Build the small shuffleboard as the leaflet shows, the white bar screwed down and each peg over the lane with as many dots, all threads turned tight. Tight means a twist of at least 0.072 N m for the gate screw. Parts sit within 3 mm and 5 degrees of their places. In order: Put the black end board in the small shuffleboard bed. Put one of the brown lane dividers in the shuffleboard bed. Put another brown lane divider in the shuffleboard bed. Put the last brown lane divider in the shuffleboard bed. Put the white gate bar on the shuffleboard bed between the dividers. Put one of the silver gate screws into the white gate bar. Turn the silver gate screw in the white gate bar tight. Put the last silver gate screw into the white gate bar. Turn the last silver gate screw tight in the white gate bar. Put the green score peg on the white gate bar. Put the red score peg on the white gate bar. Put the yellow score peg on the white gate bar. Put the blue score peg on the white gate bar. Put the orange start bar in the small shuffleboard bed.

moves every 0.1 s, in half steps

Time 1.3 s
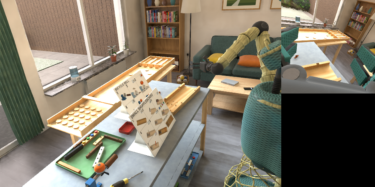C526 R598641655460507591592500540112e715587659

hold
R499500497
R498498493500498500500
R494496479498492499500
R492496461496484499500
R487494439493474496500e518508510
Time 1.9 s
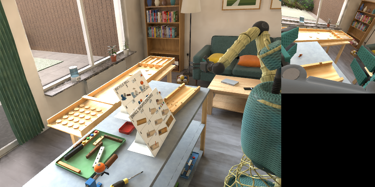C526 R597640650454508589589501546112e716586659

R480490415492464493500e514528534
R475488397490456492500e508540547
R471488385488450492500e498544550
R470484376489448490500e499530534
R470484374491446489500
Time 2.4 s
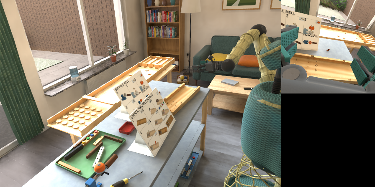C526 R591637621424520562564500577112e716594667

R471484372491444489500
R471484372492444487500
R471486372494444485500
R472486370494444485500
R476486378496448486500
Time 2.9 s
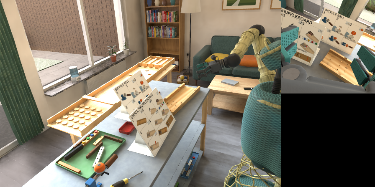C526 R583633586408534518519499598112e712594667

R478486389498452487500e458506505
R480488409497460489500
R485492432498468493500
R491494457499480496500
R494496479499488497500
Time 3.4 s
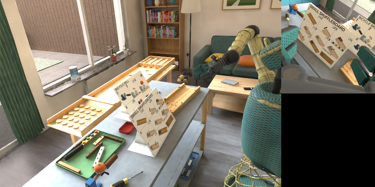C526 R579630565410542490488499599112e703594666

R497498491
hold
hold
hold
R500496500
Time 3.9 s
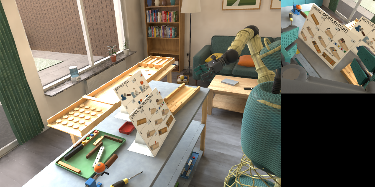C526 R579630563410542486485500599112e702594667

R500488500e499488502
R500480500e499478502
R498474499e500470500
R498468499e500466500
R501460498e500462500
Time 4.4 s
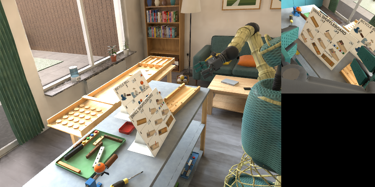C526 R579624563410542486485500599112e702588667

R501454498e503460499
R500452500e503460499
R500454500e502458501
R500456500e500458500
R501458498e500458500
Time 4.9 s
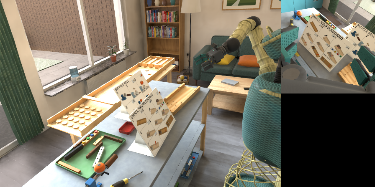C526 R579611563410542486485500599112e703577667

R501460498e500458500
R498460499e500458500
R498458499e500458500
R501460498e500460500
R501458498e500460500
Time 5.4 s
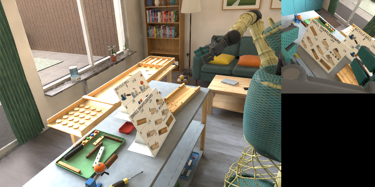C526 R579600563410542486485500599112e703565667

R500460500e500460500
R500462500e500460500
R500458500e500460500
R501458498e500460500
R499460497e500458500
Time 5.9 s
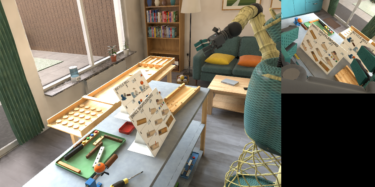C526 R579588563410542486485500599112e703554667

R498460499e500458500
R500460500e500460500
R500462500e500460500
R500460500e500460500
R501458498e500460500
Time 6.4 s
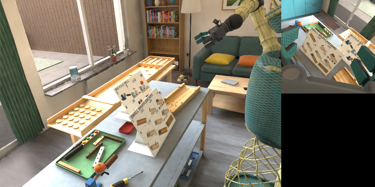C526 R579578563410542486485500599112e703543667

R499458497e500460500
R498462499e498460499
R500460500e500458500
R500458500e500458500
R501458498e500458500
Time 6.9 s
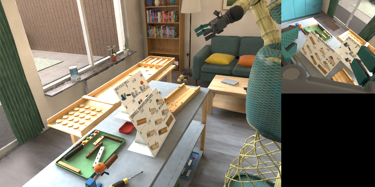C526 R579566563410542486485500599112e703532667

R501460498e500460500
R501460498e500460500
R498460499e500460500
R498460499e500460500
R500464500e498460499
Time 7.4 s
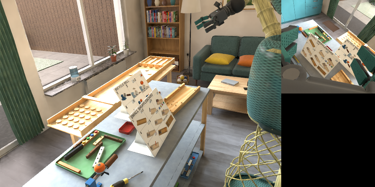C526 R579555563410542486485500599112e703521667

R501472498e495460503
R501480498e496472501
R498488499e500486500
Re500496500
R500496500
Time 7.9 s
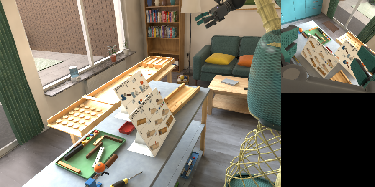C526 R579550563410542486485500599112e702514667

hold
hold
hold
B500500502
B500500507
B500500514
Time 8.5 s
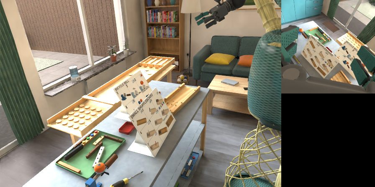C526 R579550562411542485484500599112e701514667

B500500522
R497500497 B500500529
B500500536
B500500543
B500500549
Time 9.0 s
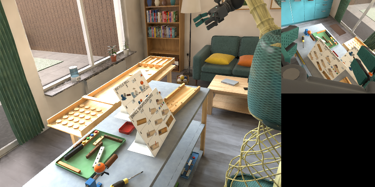C526 R575550548413542475472500596112e683514667

B500500555
B500500561
R499500496 B500500565
B500500569
B500500573
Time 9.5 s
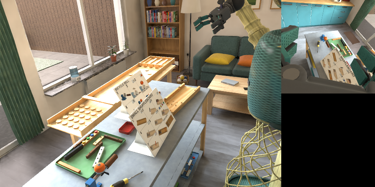C526 R573550518421542455450500587112e650514660

B500500577
B500500579
B500500581
B500500582
B500500582
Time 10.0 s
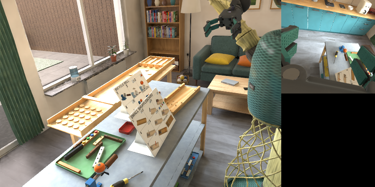C526 R580550482439542433426500568112e611514640

B500500582
B500500581
B500500579
B500500577
B500500574
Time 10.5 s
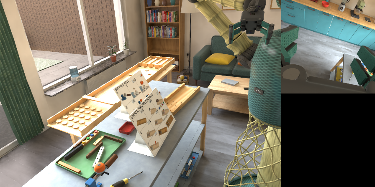C526 R598550448462542418409500542112e580514608

B500500571
B500500566
B500500561
B500500556
B500500550
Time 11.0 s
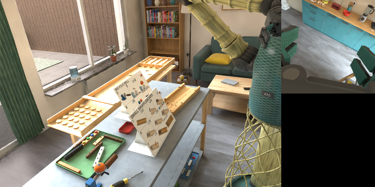C526 R620550427483542411402500518112e563514577

B500500544
R499500502 B500500537
B500500530
B500500523
R500498500 B500500516
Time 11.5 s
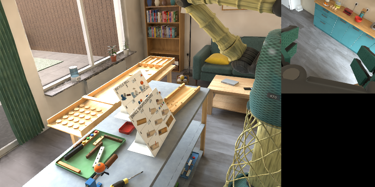C526 R633550418495542409400500505112e557514560

R500498500 B500500509
B502500502
R499500502 B507500499
B515500499
B523500500
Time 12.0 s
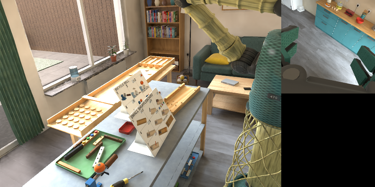C526 R634549416497542409400500504112e553514555

B530500500
B537500500
B544500500
B549500500
B555500499
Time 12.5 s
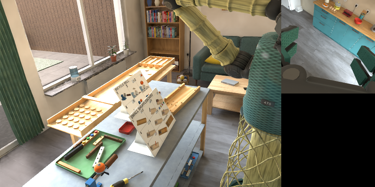C526 R617549401497542409400500504112e537514541

B560500500
B563500500
B566500500
B568500500
B569500500
